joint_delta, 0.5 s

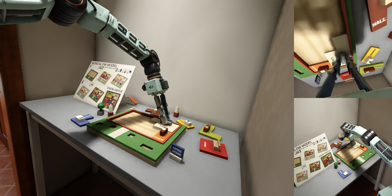R joints -20 64 -24 54 -4 62 86, 713 -7 53, 10 -42 -90, 97 26 -1, 19. Torso joints 338. Base. Camera 255 -361 283, 66 71 -24, 74 -66 10

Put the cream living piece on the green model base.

R500506500497500498501481
